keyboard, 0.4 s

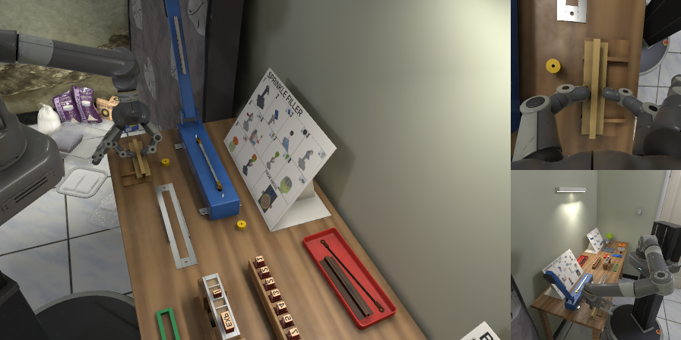R -323 839 972, 12 91 -39, -93 -3 -37, 19, tips 0 -23 158, 30 125 157, 0 20 160, -30 124 157. Base. Camera 868, 4 67 74, 100 -6 0

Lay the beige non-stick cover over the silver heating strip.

> x13 thumb 0 3 0 middle 0 -5 0
